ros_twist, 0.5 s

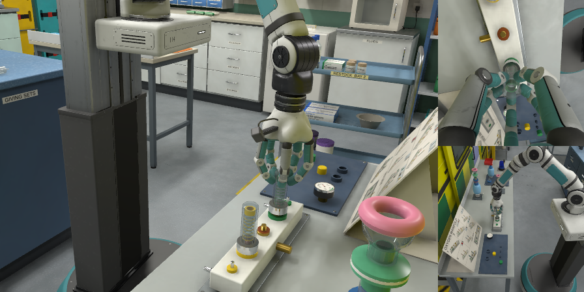R 546 -274 128, 0 -1 -100, -28 96 -1, 23, tips 0 -19 147, 19 -6 146, 12 16 146, -11 16 147, -18 -6 146. Base. Camera 720 -1065 515, -35 86 -38, 92 39 4

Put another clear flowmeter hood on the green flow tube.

twist: {linear: {x: -0.003, y: 0.000, z: -0.002}, angular: {x: 0.01, y: -0.01, z: -1.75}}
gripper: {position: 0.009}
thumb: {thumb_x: 0.000, thumb_y: 0.000, thumb_z: 0.000}
index: {index_x: 0.000, index_y: 0.000, index_z: 0.000}
middle: {middle_x: 0.000, middle_y: 0.000, middle_z: 0.000}
ring: {ring_x: 0.000, ring_y: 0.000, ring_z: 0.000}
little: {little_x: 0.000, little_y: 0.000, little_z: 0.000}
cmd_vel: {linear: {x: 0.000, y: 0.000}, angular: {z: 0.000}}
